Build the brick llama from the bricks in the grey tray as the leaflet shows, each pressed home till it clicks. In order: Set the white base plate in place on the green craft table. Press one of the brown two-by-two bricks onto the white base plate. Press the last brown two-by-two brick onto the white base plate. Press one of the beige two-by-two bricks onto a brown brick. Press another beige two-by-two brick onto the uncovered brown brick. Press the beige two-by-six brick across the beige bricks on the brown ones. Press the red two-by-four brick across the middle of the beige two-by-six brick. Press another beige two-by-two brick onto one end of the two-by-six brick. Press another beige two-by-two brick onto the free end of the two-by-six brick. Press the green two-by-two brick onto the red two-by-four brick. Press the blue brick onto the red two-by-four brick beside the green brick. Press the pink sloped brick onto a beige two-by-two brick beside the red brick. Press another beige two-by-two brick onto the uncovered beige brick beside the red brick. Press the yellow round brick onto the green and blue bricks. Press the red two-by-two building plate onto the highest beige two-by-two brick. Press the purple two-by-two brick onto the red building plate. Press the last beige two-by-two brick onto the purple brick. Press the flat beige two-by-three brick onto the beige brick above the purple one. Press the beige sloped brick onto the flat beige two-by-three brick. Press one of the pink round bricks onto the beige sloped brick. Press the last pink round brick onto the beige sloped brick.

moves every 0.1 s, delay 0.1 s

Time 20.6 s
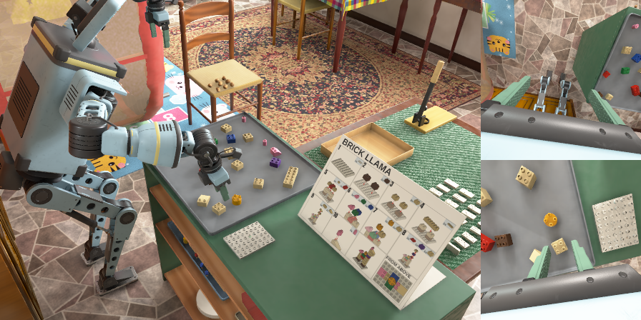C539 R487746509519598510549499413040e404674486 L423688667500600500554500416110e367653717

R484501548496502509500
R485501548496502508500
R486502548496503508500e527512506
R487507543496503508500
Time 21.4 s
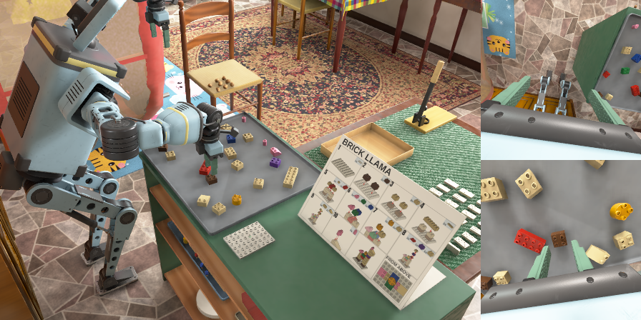C539 R477751541500600500545500411040e421681490 L423688667500600500554500416110e367653717

R500503501
hold
R500500500
R500501499
R500508500500501500500
R500516500
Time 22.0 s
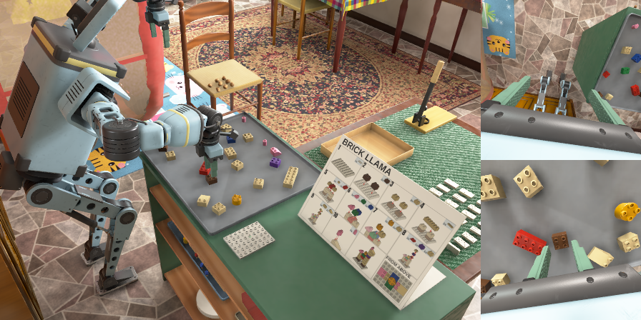C539 R477754541500600500545500411040e422682491 L423688667500600500554500416110e367653717

R500519500
R500517500
R500511501
R500506500
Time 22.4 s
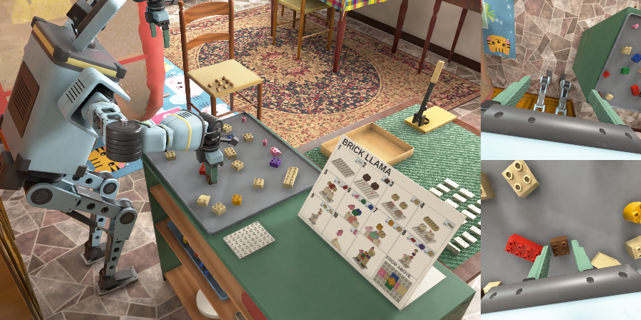C539 R477761542500600500544500410040e424683491 L423688667500600500554500416110e367653717

hold
hold
R500500500500500500460
hold
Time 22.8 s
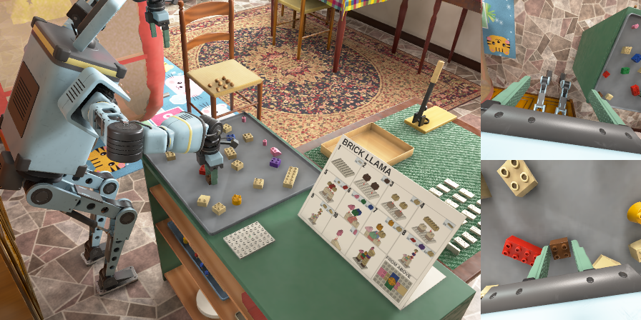C539 R477762541500600500544500410040e424683491 L423688667500600500554500416110e367653717

hold
hold
hold
hold
R500489500
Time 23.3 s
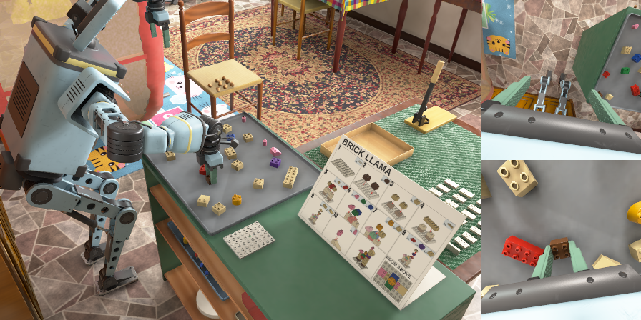C539 R477762541500600500544500410030e424683491 L423688667500600500554500416110e367653717

R500479497
R505477484
R511480470500499500500
R515487459500498501500e486492495
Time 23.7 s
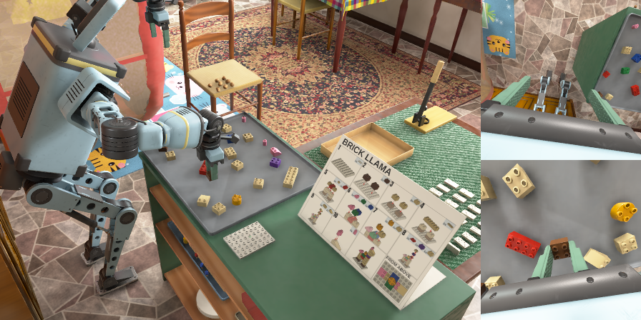C539 R479754537500600500544500410030e421680490 L423688667500600500554500416110e367653717

R517495453500497501500
R518500450500497500500
R518501450499498499500
R518500451499498499500
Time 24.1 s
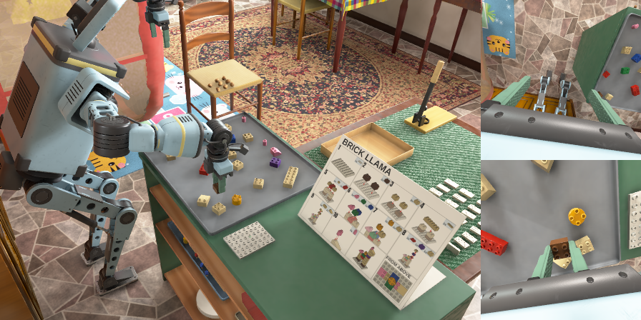C539 R486752516499600500548500412030e417678489 L423688667500600500554500416110e367653717

R518500451500498500500
R518500450500498500500
R518500450499497500500
R518501450499497500500
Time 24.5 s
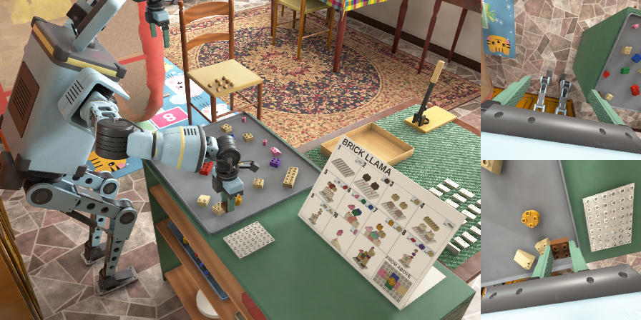C539 R494752491500600500551500414030e419681489 L423688667500600500554500416110e367653717

R518502451
R517506456499498499500
R514511464499498499500
R508515477
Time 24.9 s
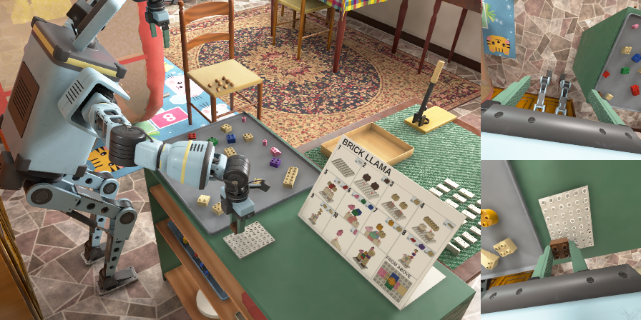C539 R500753473500600500554500416030e425687491 L423688667500600500554500416110e367653717

R504516490500499500500
R502510498
hold
hold
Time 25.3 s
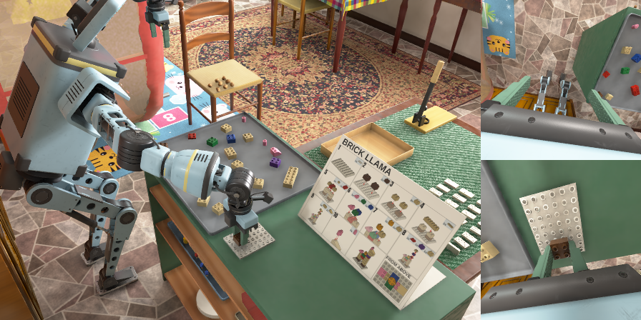C539 R502759469500600500555500416030e430692493 L423688667500600500554500416110e367653717

R500500500
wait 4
R500503501
R500506501499500500500
R500505501
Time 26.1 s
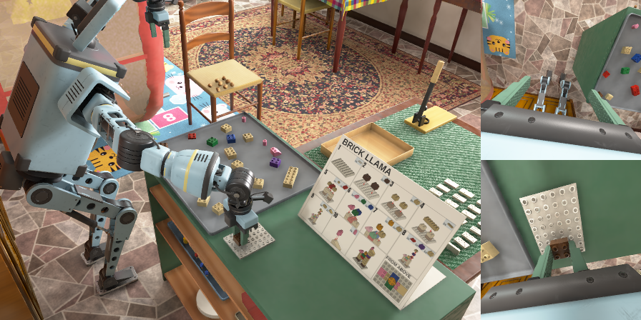C539 R502759469500600499555500416030e430692493 L423688667500600500554500416110e367653717

R500503500
R500503500
R500505500
R500510500
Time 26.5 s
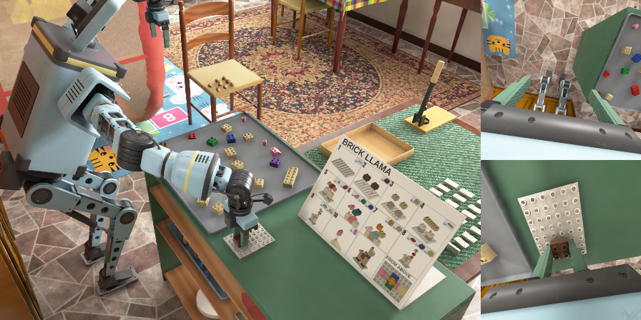C539 R502761469500600499555499416030e430692493 L423688667500600500554500416110e367653717

R500516500
R500515500
hold
hold
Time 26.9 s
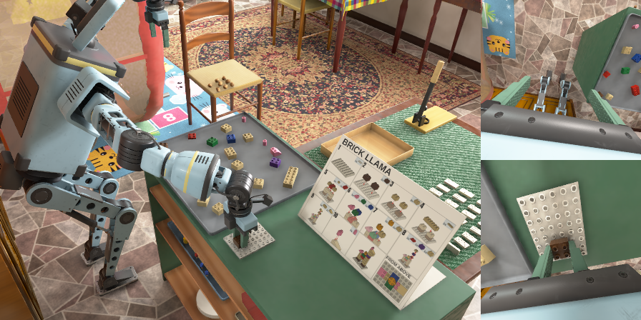C539 R502762469501600499555499416030e430693493 L422688668500600499554499416110e367653717

R500508500
R500502500500500500513
R500500500
hold
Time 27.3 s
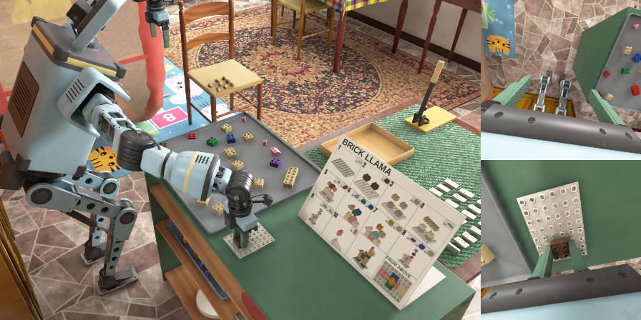C539 R502762469500600499554499416042e430692493 L423688667500600500554500416110e367653717

hold
R500498500
R500490500
R498481502500499500500
